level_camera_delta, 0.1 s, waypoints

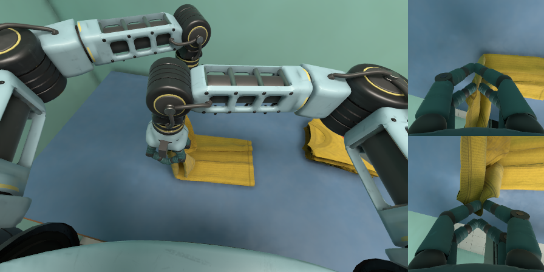R -95 390 205, -20 98 2, 97 20 -9, 0, tips 18 2 128, 19 17 129, -19 7 128, -19 -2 128. L -72 393 400, -20 98 2, 97 20 -9, 0, tips 19 1 131, 19 -7 132, -19 -6 128, -19 11 128. Base. Head 6 56. Camera 587, 0 83 56, 100 0 0

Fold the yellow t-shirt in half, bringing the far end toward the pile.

R478499502500500501500t500524482i500461474m500464470r500535468 L477500502500500500500t500469476i500544459m500534470r500464473 B500485500 E495498
